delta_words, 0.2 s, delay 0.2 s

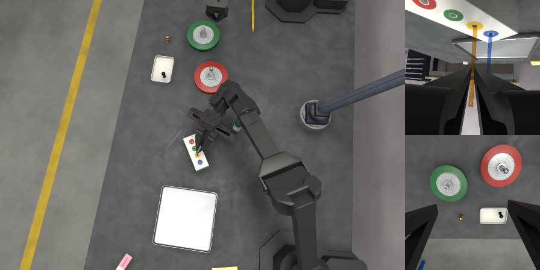R 27 613 493, -6 100 4, -10 3 -99, 66. L -24 791 145, -45 50 -74, 86 2 -51, 3. Camera 884, -2 97 23, 100 2 0

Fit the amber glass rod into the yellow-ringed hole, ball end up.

R right 0 L down 6 away 1 tipaway 0 close 3
